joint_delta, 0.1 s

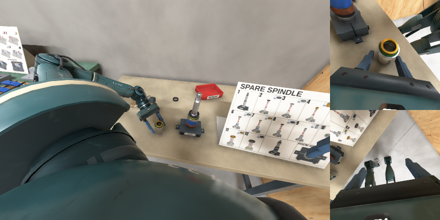R joints 110 44 -89 114 -71 98 -109, 387 -155 274, 0 0 -100, 0 -100 0, 110. L joints 84 90 -122 104 -37 58 -114, 292 324 30, -3 -78 -62, -100 5 -1, 61. Torso joints 340. Base. Head 46 46. Camera 85 58 509, 48 50 -72, 72 -69 0

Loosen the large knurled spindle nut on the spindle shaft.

L527572552528442539589500 B500500500
